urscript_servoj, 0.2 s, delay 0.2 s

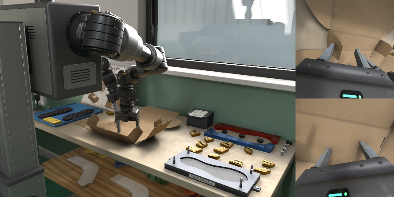R joints 74 -11 -115 67 -60 -13 143, 491 66 816, 13 6 -99, 44 -90 0, 89. L joints 75 35 -103 82 -46 0 138, 586 202 870, 15 -36 -92, 2 -93 37, 64. Torso joints 830. Base. Camera -444 -859 1346, 73 63 -26, 65 -76 1
servoj([1.2902, -0.2003, -2.0006, 1.1616, -1.0399, -0.2227, 2.4979]) # right
rq_move(50) # right
servoj([1.3152, 0.6023, -1.7950, 1.4241, -0.8015, -0.0007, 2.4021]) # left
rq_move(106) # left
set_torso([0.830])
set_base([0.000, 0.000, 0.0000])

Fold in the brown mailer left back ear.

servoj([1.2766, -0.2061, -2.0104, 1.1408, -1.0280, -0.2211, 2.4863]) # right
rq_move(49) # right
servoj([1.2334, 0.5822, -1.7669, 1.3585, -0.6946, 0.0500, 2.3358]) # left
set_base([0.000, 0.000, 0.0002])
